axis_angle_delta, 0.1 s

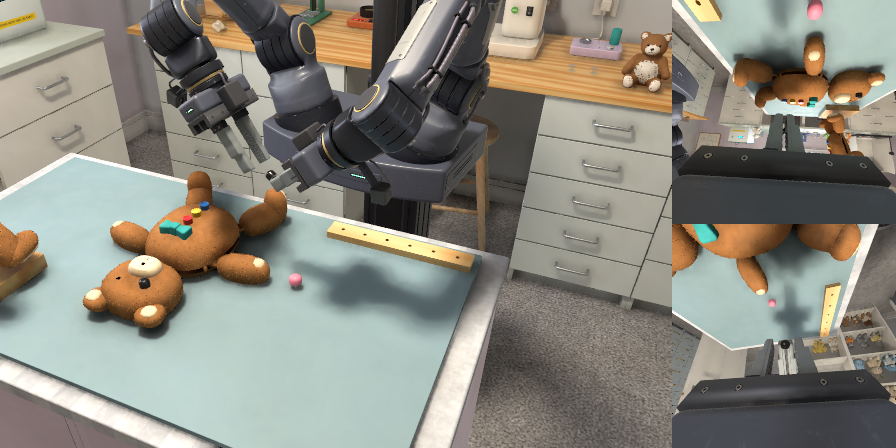R 512 59 205, -1 58 -81, -100 0 1, 28. L 510 110 181, 0 -77 -64, 100 0 0, 4. Base. Camera 1127 583 625, -71 -43 -56, -52 85 0

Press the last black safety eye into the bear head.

right position: 0.0 -0.1 -0.1; rotation: 0.81 -0.47 -0.35 0.3
left position: 0.0 0.0 0.0; rotation: 0.59 -0.10 -0.80 0.2; gripper: 0.0
base: 0.0 0.0 0.0
